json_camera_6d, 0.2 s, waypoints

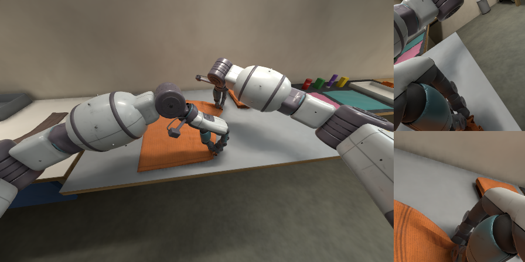R 125 -148 764, 0 74 67, 43 -60 67, 0, tips 23 53 151, 30 71 155, 6 66 152. L 70 65 503, 14 72 68, -98 20 -2, 0, tips 21 -54 151, 31 -65 154, 6 -66 154. Base. Head -8 42. Camera 1227, 0 -74 -67
{"right": {"position": [0.125, -0.148, 0.764], "rotation": [-0.901, -0.293, 0.318, 0.433, -0.604, 0.669], "gripper": 0.000, "thumb": [0.023, 0.053, 0.151], "index": [0.030, 0.071, 0.155], "middle": [0.006, 0.066, 0.152]}, "left": {"position": [0.070, 0.065, 0.503], "rotation": [0.146, 0.661, -0.736, -0.980, 0.198, -0.016], "gripper": 0.000, "thumb": [0.021, -0.054, 0.151], "index": [0.031, -0.065, 0.154], "middle": [0.006, -0.066, 0.154]}, "base": [0.000, 0.000, 0.000], "head": [-0.142, 0.733]}

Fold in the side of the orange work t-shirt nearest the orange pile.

{"right": {"position": [0.121, -0.160, 0.756], "rotation": [-0.902, -0.292, 0.319, 0.432, -0.605, 0.669], "gripper": 0.000, "thumb": [0.024, 0.070, 0.144], "index": [0.029, 0.052, 0.148], "middle": [0.007, 0.062, 0.150]}, "left": {"position": [0.069, 0.063, 0.500], "rotation": [0.145, 0.663, -0.735, -0.978, 0.211, -0.004], "gripper": 0.000, "thumb": [0.024, -0.073, 0.143], "index": [0.029, -0.051, 0.148], "middle": [0.007, -0.060, 0.150]}, "base": [0.000, 0.000, 0.000], "head": [-0.143, 0.733]}
